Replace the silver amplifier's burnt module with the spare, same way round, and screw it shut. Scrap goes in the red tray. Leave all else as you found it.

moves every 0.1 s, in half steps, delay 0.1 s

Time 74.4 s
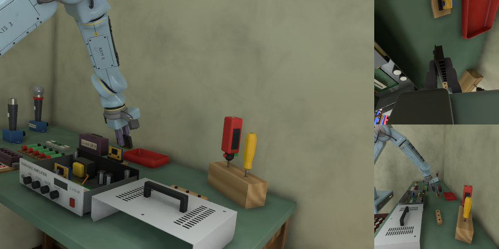C510 R457561486522592531552462576015e434460409

R532528601520498486500
R533528605521500487500
R533526605521500487500e494558571
R533528603518500486500
R531532593518500486500
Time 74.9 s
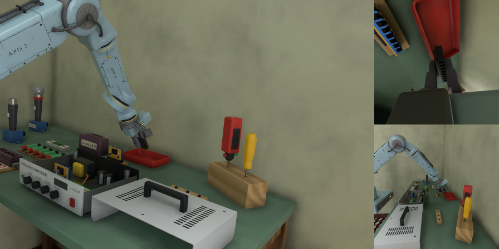C510 R467568513532583546547444568015e433475428

R524538583517500489500
R516546552510500494500
R509554522505500496500
R502542506
R499524503
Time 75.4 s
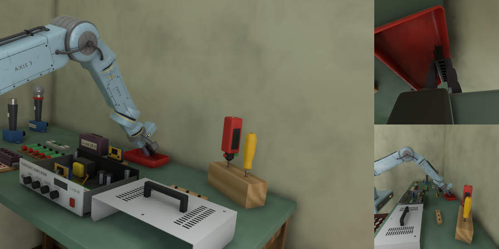C510 R470580525536577553543436563015e427487442

hold
hold
hold
R500502500500500500519
hold
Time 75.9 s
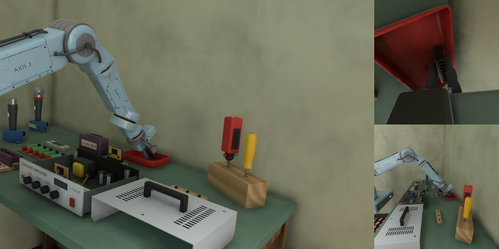C510 R470581525537577553543436563017e427488443

hold
hold
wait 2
R499496498
R496492495
R494484490e498482490
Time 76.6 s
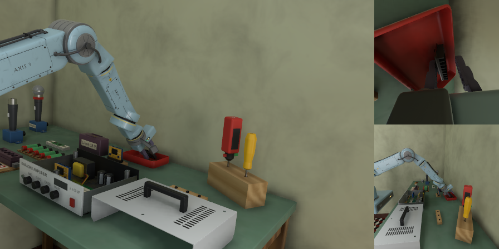C510 R470581525537577553543436563034e426487442

R490478485
R489470478
R483464474
R485466478498500501500
R487476484495500504500e502476482
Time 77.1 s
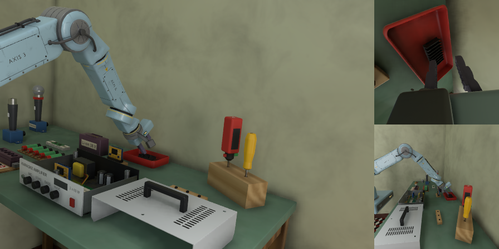C510 R467573520536577553543436563034e423478438

R489488489491500506500e513488484
R484490493490500506500e524494480
R483488490488500509500e536496473
R474480483482500514500e544496465
R464472475474500517500e541496467
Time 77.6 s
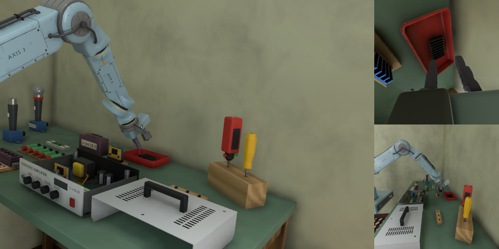C510 R463569517532583546547445569034e430475431

R459474473471500518500
R457482474470500521500
R457488474470500521500
R459496473470500521500
R459504473471500520500
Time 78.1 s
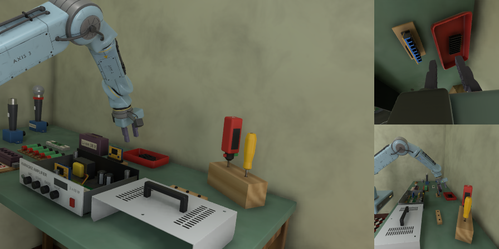C510 R452563510515597521555474579034e434476429

R462508474472500517500
R465510477474500517500
R474510484481500512500
R486508493490500506500
hold
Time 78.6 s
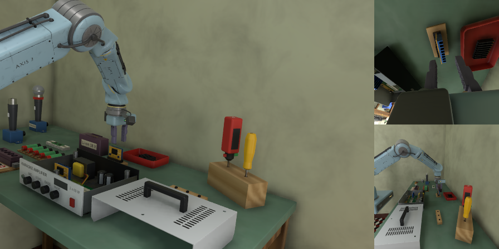C510 R443566504500600500557500582034e433479432

hold
R501522502
R500544504
R500554504
R501548502
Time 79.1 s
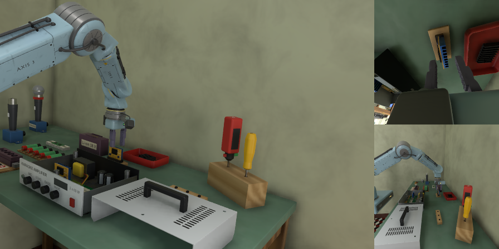C510 R443572505500600499557500582034e434483434

R500530500
hold
hold
hold
R501500504500500500466
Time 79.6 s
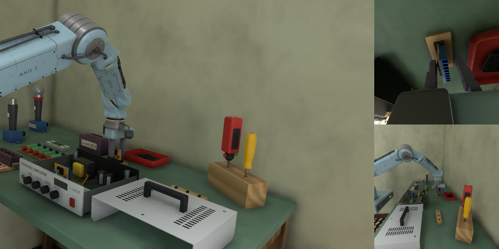C510 R443577505500600500557500582034e435485435

R504500505
R504500505
hold
hold
R500498500
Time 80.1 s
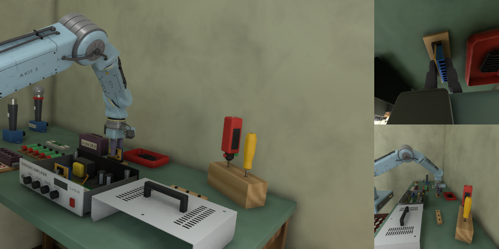C510 R443577506500600500557500582015e435486436

R500484500
R500470494
R497454467
R499446438
R499444421
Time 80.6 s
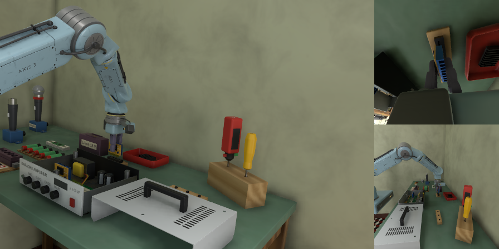C510 R443570501500600500557500582015e434477429

R498446413
R497448411e501432422
R498450408
R498458408
R496462405
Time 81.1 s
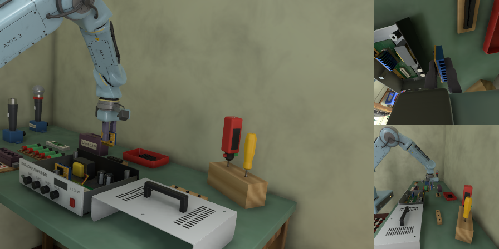C510 R442556478501600500557500582015e433458408

R498468402
R496476403
R495484401
R497490400501500502500
R497502406
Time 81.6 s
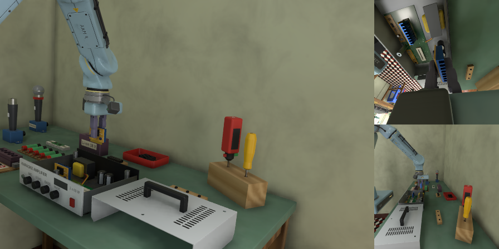C510 R440549451501600500557500582015e425445388

R498516413
R497538434
R500556457
R501562480
R499562492
